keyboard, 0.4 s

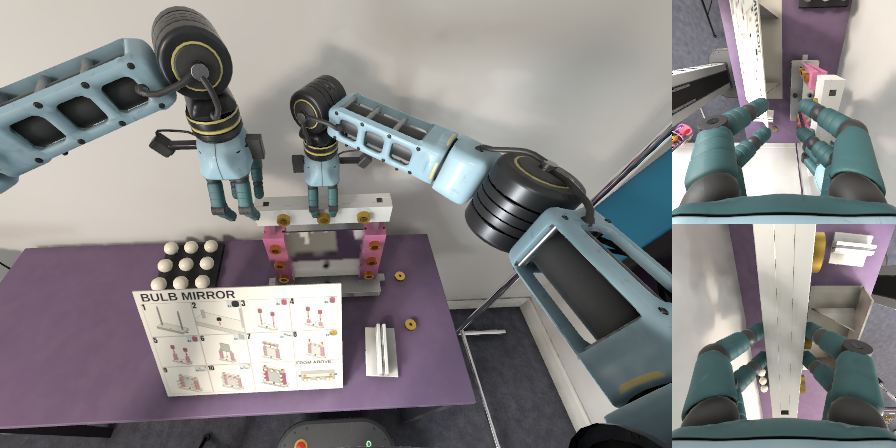R -26 456 411, 0 100 -1, 5 -1 -100, 33, tips 19 -24 130, 19 25 131, -19 25 131, -19 -24 130. L -146 344 311, -1 100 0, -3 0 100, 30, tips 18 23 131, 19 -23 131, -19 -23 130, -19 23 131. Base. Head -2 52. Camera 1545, 0 79 61, 100 0 0

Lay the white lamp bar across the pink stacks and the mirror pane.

R> f8 x15 thumb 0 -1 1 middle 0 -1 -1
